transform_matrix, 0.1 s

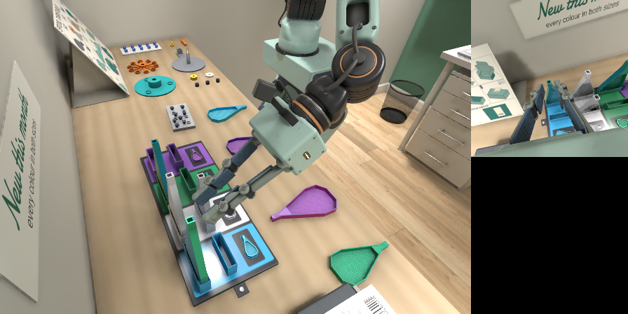R 563 491 204, 80 -1 -59, -1 -100 0, 28. Base. Camera 658 733 543, -35 -64 -68, -89 46 3
matrix: 0.594 -0.009 0.804 0.563 -0.002 -1.000 -0.009 0.491 0.804 0.004 -0.594 0.204; gripper: 0.028
base: 0.000 0.000 0.000

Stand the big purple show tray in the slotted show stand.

matrix: 0.731 -0.017 0.682 0.530 -0.011 -1.000 -0.013 0.482 0.683 0.002 -0.731 0.211
